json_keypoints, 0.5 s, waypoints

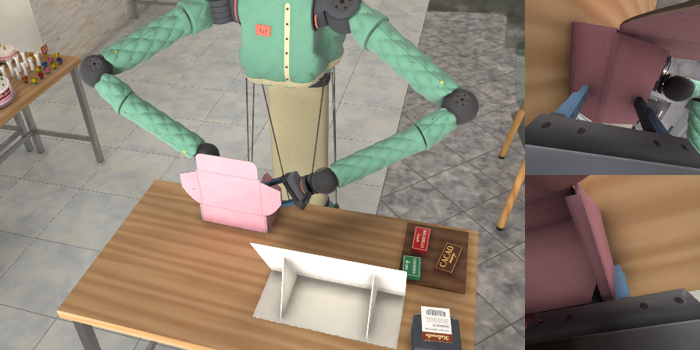R 593 -122 15, 0 0 -100, -3 -100 0, 9. L 598 118 99, -3 -88 -48, -1 -48 88, 82. Base. Camera 2029 634 1346, -74 -29 -61, -32 95 -6
{"right": {"points": [593.3, -122.4, 135.0, 593.4, -108.1, 15.0, 592.6, -136.9, 15.0]}, "left": {"points": [601.9, 223.1, 156.8, 597.3, 93.5, 143.6, 598.4, 142.7, 54.2]}, "base": [0.0, 0.0, 0.000]}

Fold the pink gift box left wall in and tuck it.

{"right": {"points": [592.7, -121.4, 129.0, 592.9, -111.7, 9.0, 592.3, -131.7, 9.0]}, "left": {"points": [600.7, 163.0, 187.9, 597.0, 68.2, 104.9, 599.3, 134.4, 65.2]}}
